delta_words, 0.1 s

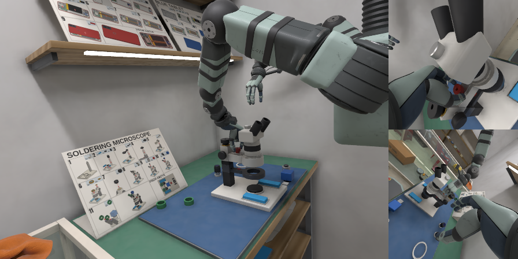R 269 76 976, 0 100 0, -72 0 -70, 65, tips 12 1 104, 20 78 106, 6 78 105, -8 34 55. L 139 230 801, -1 100 0, -77 -1 -64, 16, tips 13 -20 104, 12 -60 105, 5 -38 58, -9 -35 52. Base. Camera 420, -2 18 98, 99 11 0

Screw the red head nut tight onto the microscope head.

R right 0 close 1t500500500i500500500m500501500r500500500 L right 0 close 1t499500500i501501500m500501503r500501504 B500500500
